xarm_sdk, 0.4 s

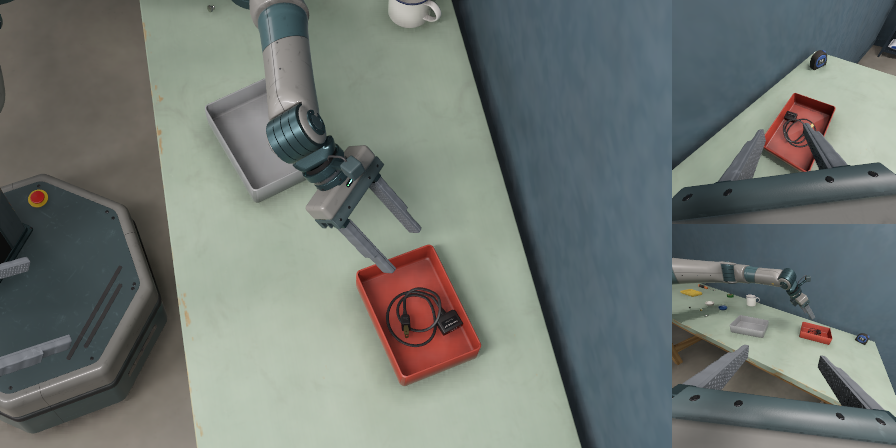R 439 -242 275, 52 74 -42, 82 -57 2, 128. L 850 99 147, 70 -10 -70, -15 -99 0, 70. Camera 1035 -570 1639, -17 40 -90, 92 40 0
right.set_servo_cartesian([438.8, -241.5, 275.0, 177.8, -65.3, 57.2])
right.set_gripper_position(850)
left.set_servo_cartesian([850.5, 99.0, 146.6, -179.9, -45.4, -8.4])
left.set_gripper_position(466)

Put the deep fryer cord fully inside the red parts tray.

finish()
